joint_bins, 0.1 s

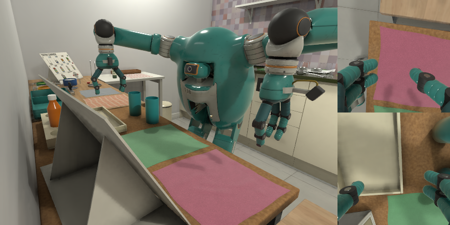R joints 104 76 -72 111 -79 90 76, 464 -229 962, -1 0 -100, -95 30 1, 85, tips 0 -52 146, 12 51 147, -12 50 147. L joints 90 94 -67 103 -79 86 20, 469 395 939, 0 -1 -100, 98 -20 0, 45, tips 0 31 145, 12 -30 147, -12 -30 147. Torso joints 427. Base. Camera 947 482 1138, -74 -60 -32, -63 78 1

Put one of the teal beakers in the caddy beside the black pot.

130 125 130 143 128 127 145 173 128 128 128 128 128 128 128 128 128 128 128 128 128 128 128 128 91 128 128 128 128 128 128 128 128 128 128 128 128 128
